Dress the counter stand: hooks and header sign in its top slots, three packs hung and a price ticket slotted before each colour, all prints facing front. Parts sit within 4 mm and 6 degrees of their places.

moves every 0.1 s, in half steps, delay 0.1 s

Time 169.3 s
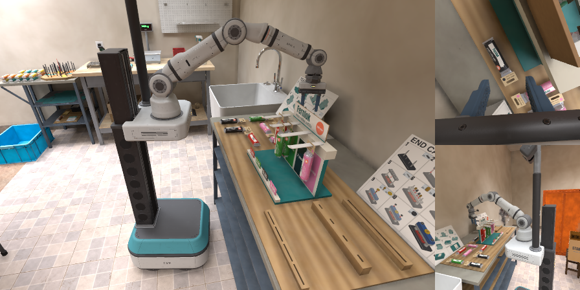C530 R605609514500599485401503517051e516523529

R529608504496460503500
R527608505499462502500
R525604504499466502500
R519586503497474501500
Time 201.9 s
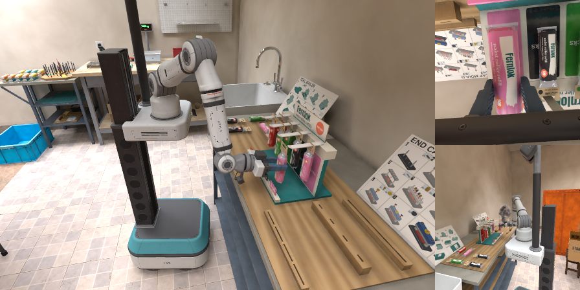C530 R561629437597517518482500598036e483533459

R522502505
R519504503
R515506501
R517506502
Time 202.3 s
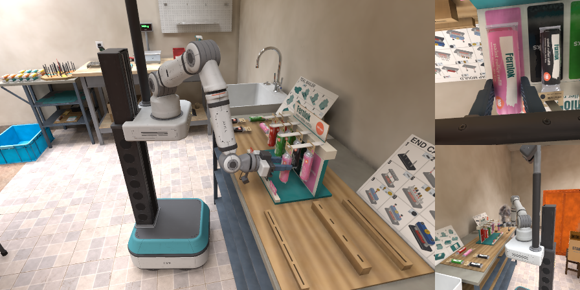C530 R565629438597517518482500598036e485534460

R524502506
R535498507
R539498507
R539500507
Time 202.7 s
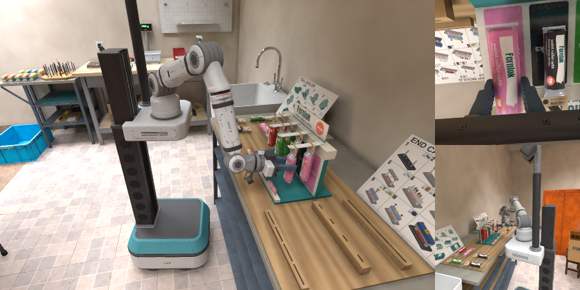C530 R571630439597517518482500598036e489536462

R533498506
R524498506
R514500503
hold
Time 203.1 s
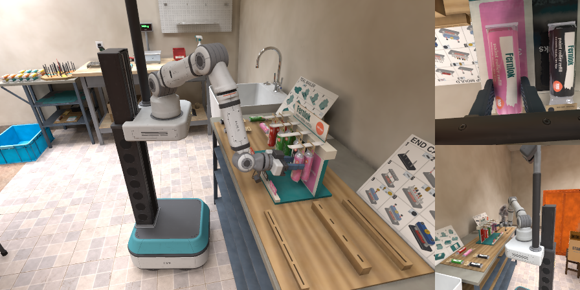C530 R578630441597517518482500598036e492537464

hold
hold
R500500500500500500518
R500500500
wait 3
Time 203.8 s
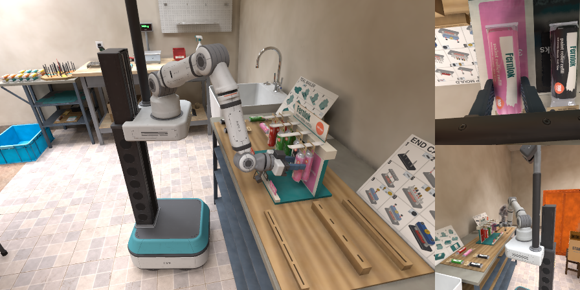C530 R578630441597517518482500598036e493538464

hold
hold
hold
hold
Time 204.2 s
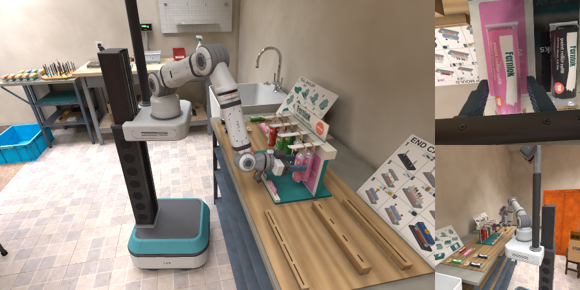C530 R578630441597517518482500598054e493538464

hold
R475498496
R448498490
R416496487499500502500
R404496494502502505497
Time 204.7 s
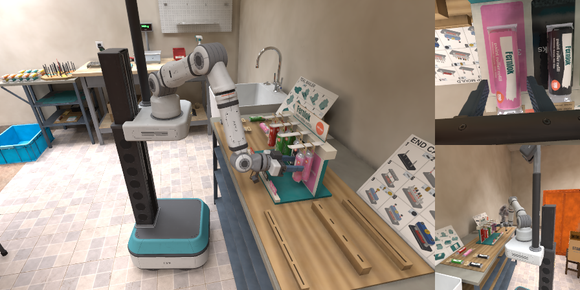C530 R573630440597517517482500598054e490536463

R418500526503506515500
R444506561504510527500
R470512586503510536500
R479514593501510539500
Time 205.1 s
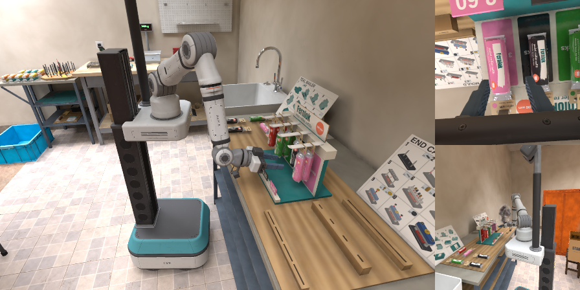C530 R557630444595527513487496599051e482526463

R482514597499508540500
R483514600497506539500
R483514604494502540500
R479514607494500540500
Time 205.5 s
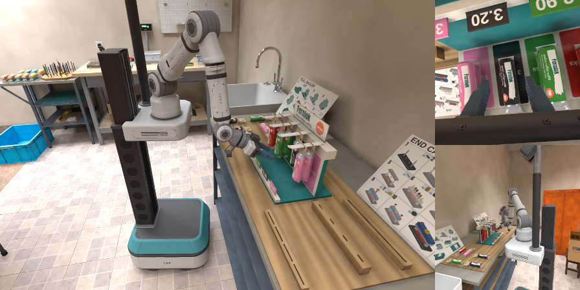C530 R553633465585553507495494600051e486512479

R478512609493496539500
R477512610491494538500
R477512610489492537500
R476510612490492535500
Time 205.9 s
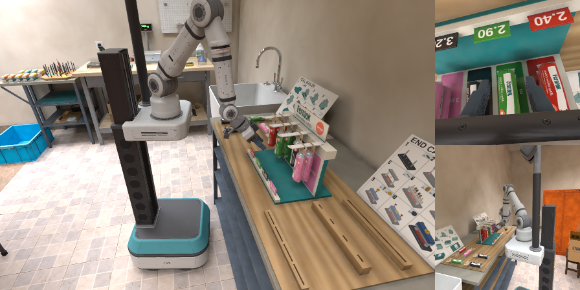C530 R549636487566575505495498600051e489502498

R479510611490490535500
R479510611488488535500
R479510611489488533500
R476508612490488531500
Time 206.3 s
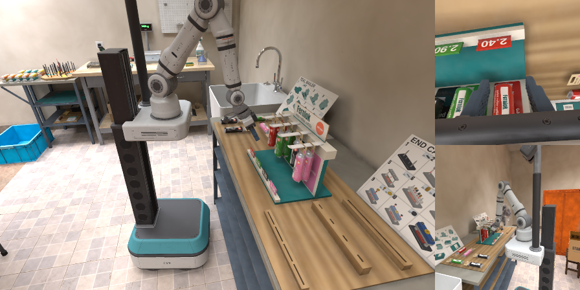C530 R544638511544590502488504599051e490497518

R477508610492488532500
R477508610492488532500
R476510612493490530500
R473510613493492530500
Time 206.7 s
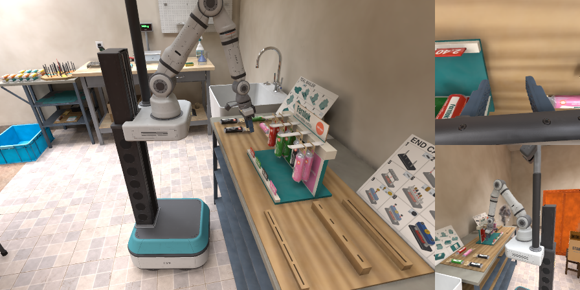C530 R540639534523597498478507597051e491496535

R476508612495492531500
R477508610497494530500
R477508610500496530500
R480510605500498530500
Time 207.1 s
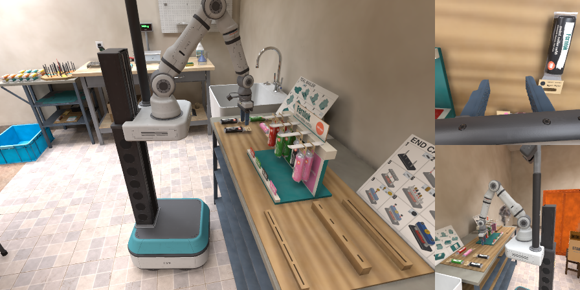C530 R535641558501600494471506596051e493499551

R486518581501500523500
R491526550501500514500
R496520520502500508500
R499508506
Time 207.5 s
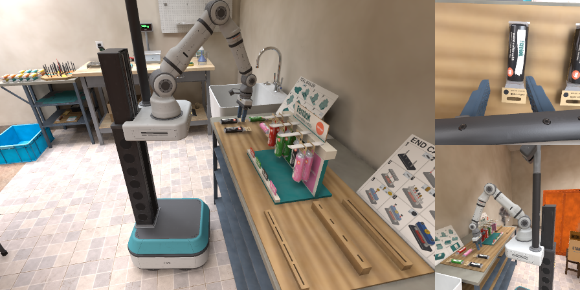C530 R531644576485599494470501595051e497506561

hold
hold
R496512500501506498500
R489528503500512500500
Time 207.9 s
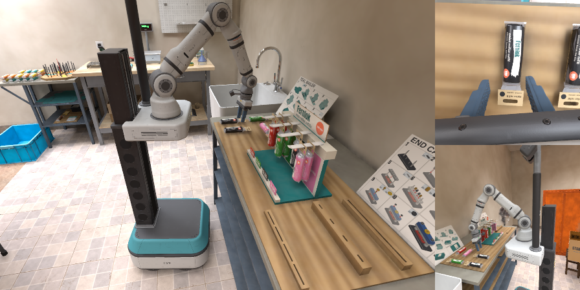C530 R531646577483598495470500595051e498507562

R485544508500518500500
R484554509500520500500
R484558505500514500500
R487554500500506500496
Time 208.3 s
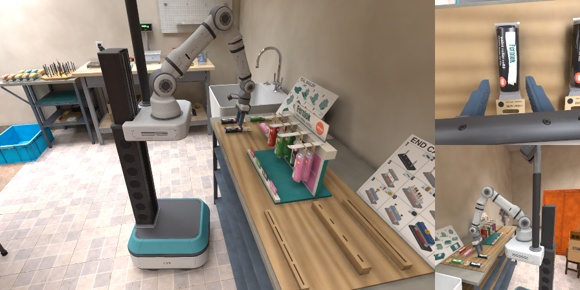C530 R528654578483598497481500598051e502512564

R492546498
R494536499
R496520500501500498496
R498508499
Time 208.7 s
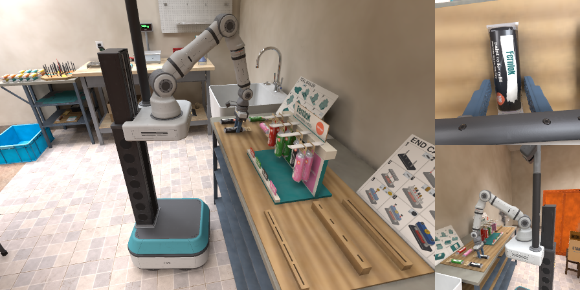C530 R526664578482598497484500599047e507519567

R500502500500500500496
R500500500
R500500500500500500496
hold
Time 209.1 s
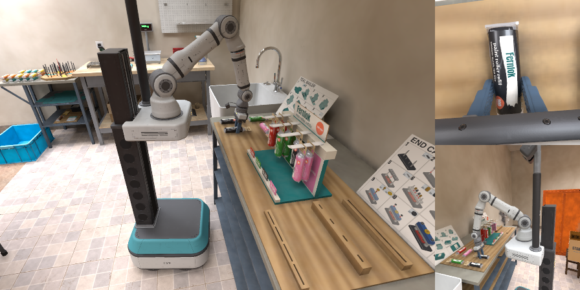C530 R526665578483598497484500599039e507519567

R500498500500500500496
hold
R500500500500500500496
hold
R498496499
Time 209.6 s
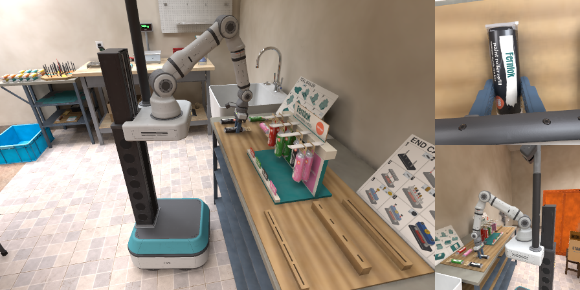C530 R526665578483598497484500599036e507519567

R498474499
R501450494499498497500
R503432474499496493500
R502426449500496487500
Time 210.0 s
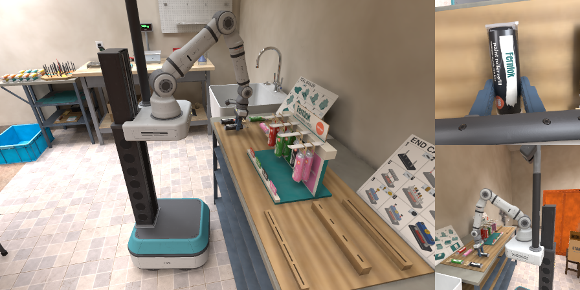C530 R526658577484599497483500599036e505515566

R504442420501494478500
R508464400503492470500
R509480391505494469500
R511484388505498469500
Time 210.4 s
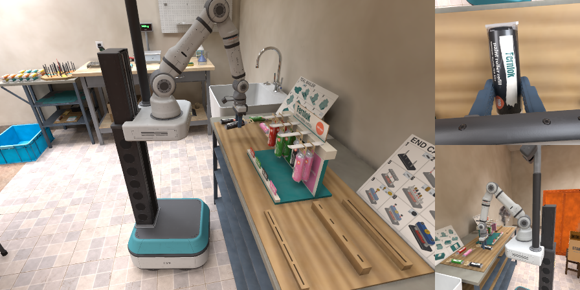C530 R527648559502600499479502598036e496502554

R511484388506502467500
R510482389509504466500
R511480388511508467500
R512478384512510465500
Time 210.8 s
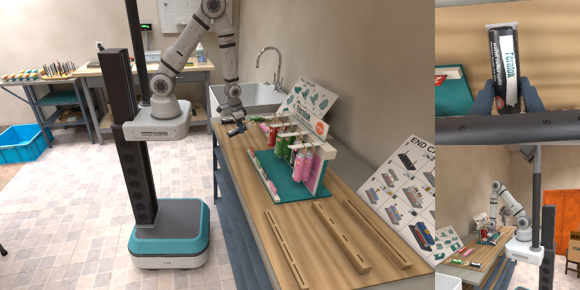C530 R529645536525597505481500598036e493497536

R511480388512512465500
R510480389510514465500
R511482395510514465500
R512480397510514465500
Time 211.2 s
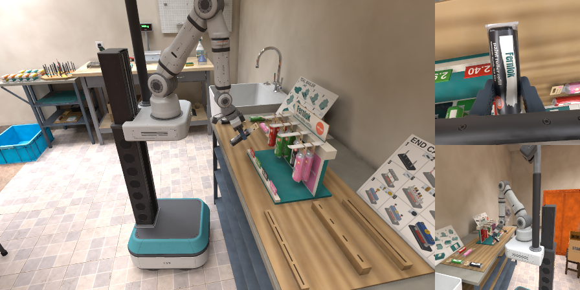C530 R531640512549587509489496599036e490497515

R517480400509512462500
R523480403507510461500
R527480408506506460500
R529480413505504462500
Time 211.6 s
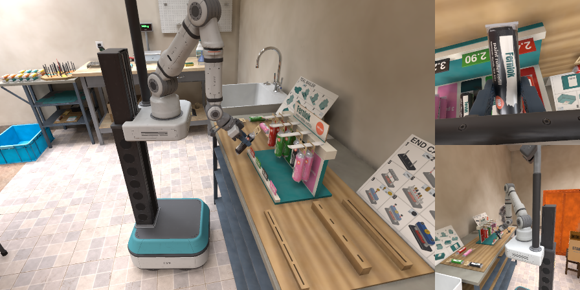C530 R535636491572569510495492600036e486502494

R533480418503500461500
R536480420501496460500
R536480424499494461500
R534480428497494460500
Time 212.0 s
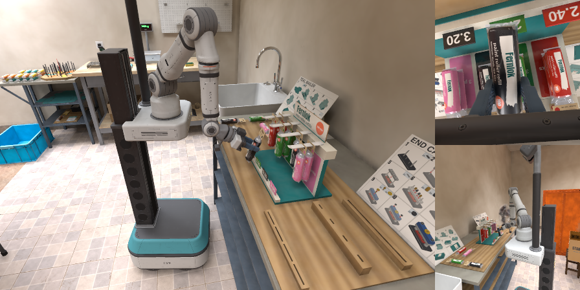C530 R542632474588546512491492599036e483511477

R536480433496492461500
R538484441496490466500
R546490461495492475500
R546496482497496485500
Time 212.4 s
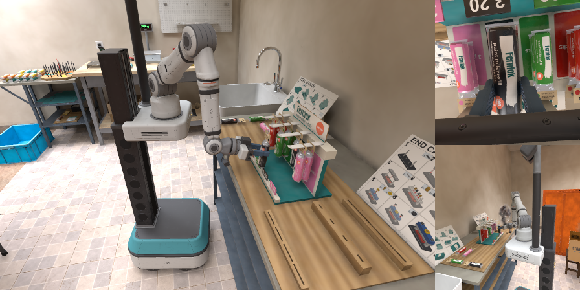C530 R549629460596522517483498599036e482523466

R532498495499498493500
hold
R500500500
hold
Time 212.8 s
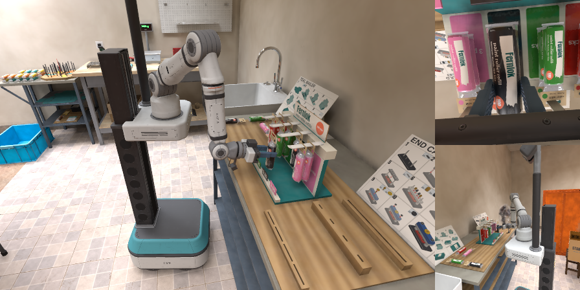C530 R555628459597517518482500598036e486527465

hold
hold
R508500502
R518502505
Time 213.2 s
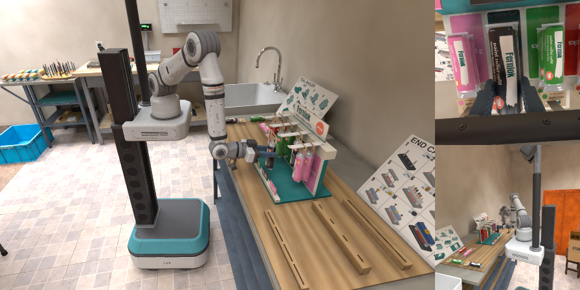C530 R555628459597517518482500598036e486527465

R524502506
R522500505
R519502503
R519506503
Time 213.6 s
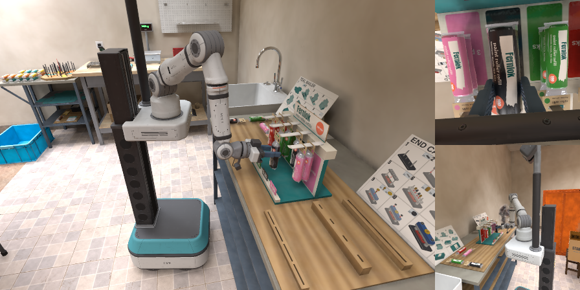C530 R560629460597517518482500598036e488528467

R517506502
R519504503
R524502506
R533500506
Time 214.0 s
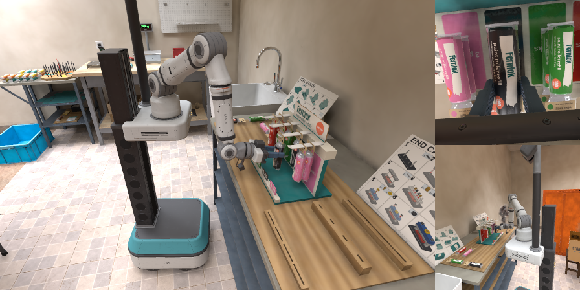C530 R564630461597517518482500598036e491529468

R539498507
R539498507
R533500506
R523500503
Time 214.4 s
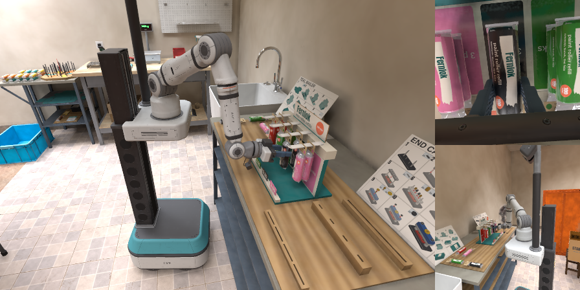C530 R572630462597517518482500598036e495530471

R512500502
hold
R502500501
hold
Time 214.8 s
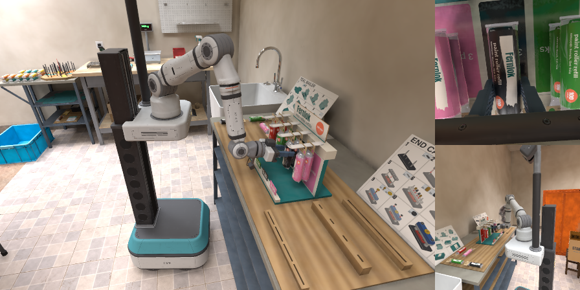C530 R574630463597518518482500598036e497531472

hold
hold
R498500499500500500518
hold
hold
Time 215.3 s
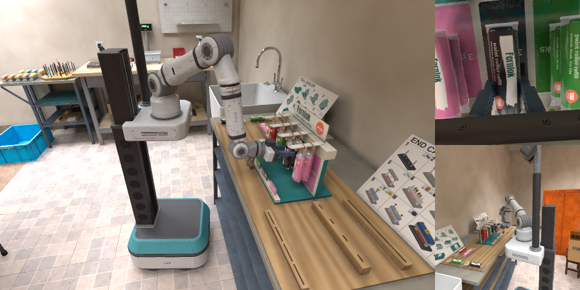C530 R574630463597518518482500598040e497531472

hold
hold
hold
hold
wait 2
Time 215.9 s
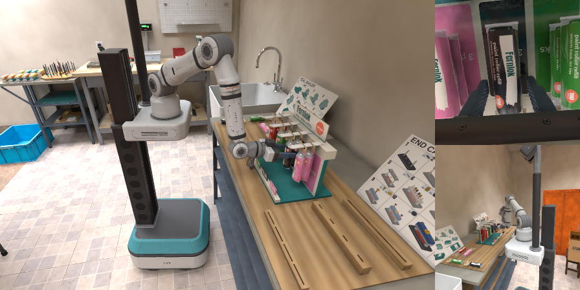C530 R574630463597518518482500598054e497531472

R477498497
R447496492
R418494488501502503500
R405496492503504506497
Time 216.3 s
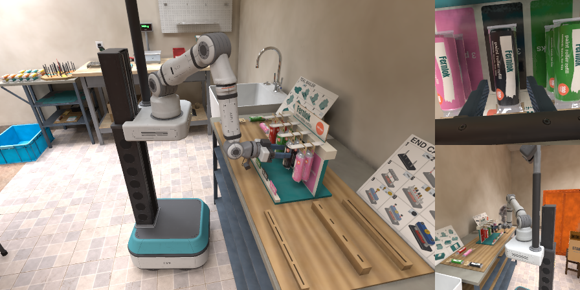C530 R567630462597518518482500598054e494530470

R421496512508506515500
R447498535514510525500
R473500551514514533500
R485500558515514535500
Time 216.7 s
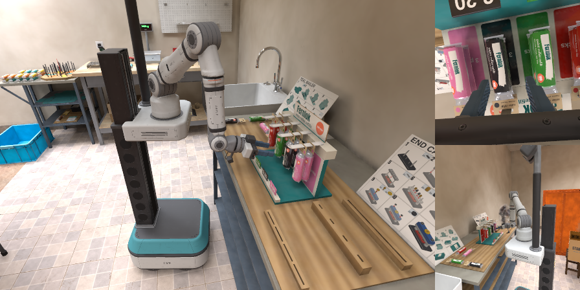C530 R552629465595530513489491599051e486521470

R489500558515514535500
R488500560513514534500
R488498564512516533500
R486498568512516533500
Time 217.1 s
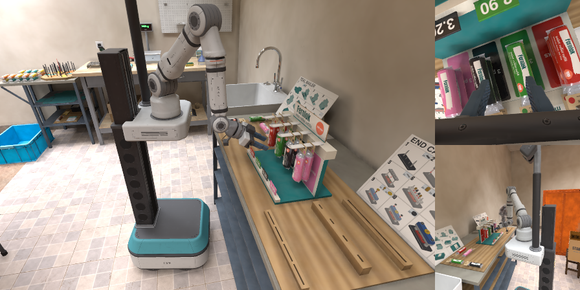C530 R550629478586551508503480598051e486509484

R486498572512518533500
R485498574512518533500
R486496577512518532500
R490498578512520532500
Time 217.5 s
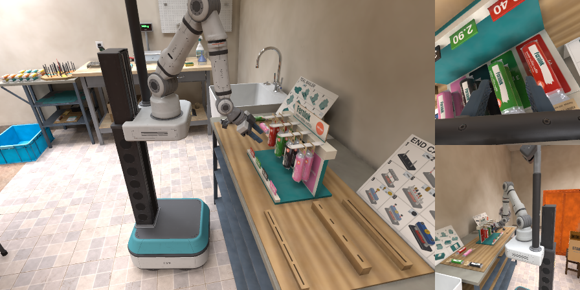C530 R547629493572570503522474594051e486498501

R494500583512522532500
R501502587511522531500
R509506589512522529500
R518512589512522529500
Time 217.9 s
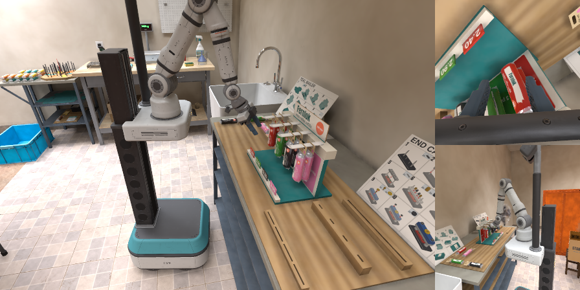C530 R547629511554584499543474586051e484492518

R529516590512524529500
R536520590513526527500
R538520589514528525500
R538522586513528523500
